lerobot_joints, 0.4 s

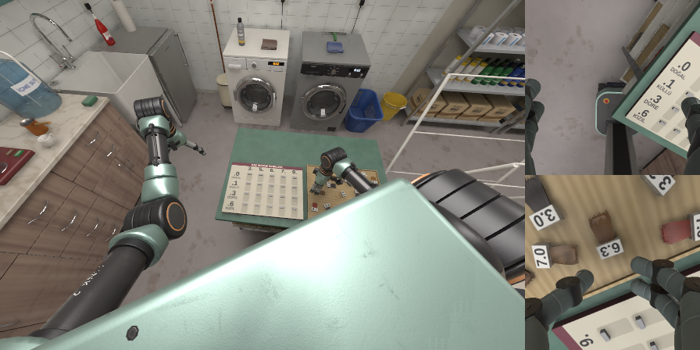R joints -12 34 94 34 -81 -125, 351 -424 59, 0 1 -100, -60 80 1, 34, tips 0 -27 146, 12 25 147, -12 25 147. L joints 44 -17 60 -12 -105 99, 614 91 252, 0 0 -100, 0 -100 0, 126, tips 0 75 145, 12 -74 147, -12 -74 147. Torso joints 945. Base. Head -24 60. Camera 114 -29 830, 45 -20 -87, -41 -91 0
{"right_j1.pos": -12.5, "right_j2.pos": 34.5, "right_j3.pos": 93.9, "right_j4.pos": 34.4, "right_j5.pos": -80.9, "right_j6.pos": -124.8, "right_grip.pos": 27, "right_thumb_x.pos": 0.0, "right_thumb_y.pos": -26.5, "right_thumb_z.pos": 145.8, "right_index_x.pos": 11.5, "right_index_y.pos": 24.9, "right_index_z.pos": 146.7, "right_middle_x.pos": -11.5, "right_middle_y.pos": 24.9, "right_middle_z.pos": 146.7, "left_j1.pos": 43.9, "left_j2.pos": -16.8, "left_j3.pos": 60.2, "left_j4.pos": -12.4, "left_j5.pos": -105.0, "left_j6.pos": 98.6, "left_grip.pos": 100, "left_thumb_x.pos": 0.0, "left_thumb_y.pos": 75.1, "left_thumb_z.pos": 145.4, "left_index_x.pos": 11.5, "left_index_y.pos": -74.1, "left_index_z.pos": 146.5, "left_middle_x.pos": -11.5, "left_middle_y.pos": -74.1, "left_middle_z.pos": 146.5, "t1.pos": 945.0, "forward.pos": 0.0, "left.pos": 0.0, "turn_left.pos": 0.0, "pan.pos": -24.0, "tilt.pos": 60.0}

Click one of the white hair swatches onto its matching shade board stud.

{"right_j1.pos": -14.7, "right_j2.pos": 36.2, "right_j3.pos": 94.1, "right_j4.pos": 36.0, "right_j5.pos": -78.7, "right_j6.pos": -127.3, "right_grip.pos": 27, "right_thumb_x.pos": 0.0, "right_thumb_y.pos": -26.5, "right_thumb_z.pos": 145.8, "right_index_x.pos": 11.5, "right_index_y.pos": 24.7, "right_index_z.pos": 146.7, "right_middle_x.pos": -11.5, "right_middle_y.pos": 24.7, "right_middle_z.pos": 146.7, "left_j1.pos": 43.9, "left_j2.pos": -16.8, "left_j3.pos": 60.1, "left_j4.pos": -12.4, "left_j5.pos": -105.0, "left_j6.pos": 98.6, "left_grip.pos": 100, "left_thumb_x.pos": 0.0, "left_thumb_y.pos": 75.2, "left_thumb_z.pos": 145.4, "left_index_x.pos": 11.5, "left_index_y.pos": -74.1, "left_index_z.pos": 146.5, "left_middle_x.pos": -11.5, "left_middle_y.pos": -74.1, "left_middle_z.pos": 146.5, "t1.pos": 945.0, "forward.pos": 0.0, "left.pos": 0.0, "turn_left.pos": 0.0, "pan.pos": -24.0, "tilt.pos": 60.0}
